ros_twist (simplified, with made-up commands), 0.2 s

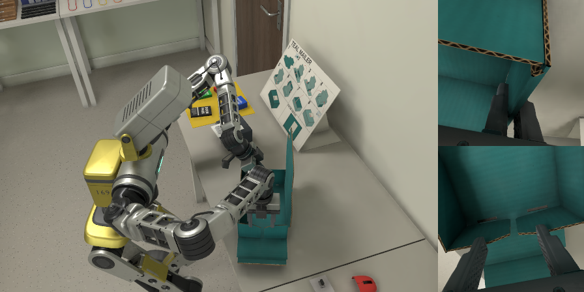R 444 -119 82, 1 0 -100, 100 1 1, 58. L 450 123 51, 54 1 -84, -1 100 0, 8. Base. Camera 460 -965 1187, -11 73 -67, 99 10 -6

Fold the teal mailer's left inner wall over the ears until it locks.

right_twist: {linear: {x: -0.003, y: 0.001, z: 0.053}, angular: {x: 0.00, y: 0.00, z: 0.00}}
right_gripper: {position: 0.059}
left_twist: {linear: {x: 0.003, y: 0.002, z: -0.053}, angular: {x: 0.29, y: 0.00, z: -0.03}}
left_gripper: {position: 0.006}
cmd_vel: {linear: {x: 0.000, y: 0.000}, angular: {z: 0.00}}
